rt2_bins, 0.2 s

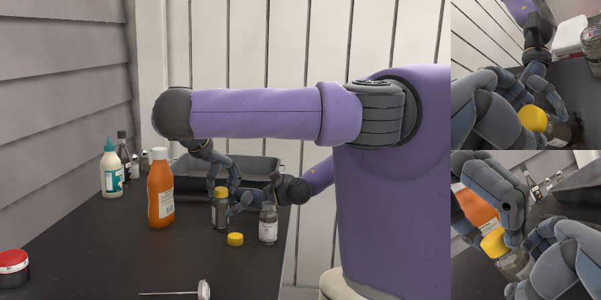R 519 259 47, 1 94 -35, 100 0 1, 42, tips 17 9 105, 26 67 107, 7 67 107. L 516 264 102, 1 1 -100, -4 100 1, 39, tips 17 -9 106, 26 -64 107, 7 -64 107. Camera -365 842 488, 80 -54 -26, -55 -83 1

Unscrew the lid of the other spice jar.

0 128 128 128 128 128 128 131 128 128 128 128 129 128 128 125 128 128 128 128 128 128 128 161 128 125 128 128 131 128 128 131 128
